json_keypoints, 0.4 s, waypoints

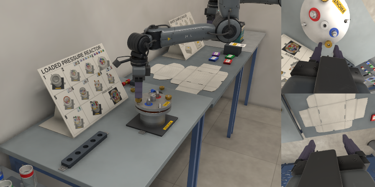R 200 -270 1099, 0 0 -100, 0 -100 0, 94. L 294 422 974, 0 0 -100, -48 88 0, 40. Base. Camera -234 1425 1510, 41 -80 -43, -89 -46 1
{"right": {"points": [200.2, -269.9, 1219.2, 200.2, -212.9, 1099.2, 200.2, -326.9, 1099.2]}, "left": {"points": [294.0, 422.2, 1094.1, 279.3, 448.8, 974.1, 308.3, 395.9, 974.0]}, "base": [0.0, 0.0, 0.000]}

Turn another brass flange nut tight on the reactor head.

{"right": {"points": [200.4, -269.7, 1219.4, 200.4, -212.7, 1099.4, 200.4, -326.7, 1099.4]}, "left": {"points": [292.6, 421.5, 1068.9, 278.9, 448.8, 949.0, 307.4, 395.6, 948.8]}, "base": [0.1, -0.1, 0.000]}
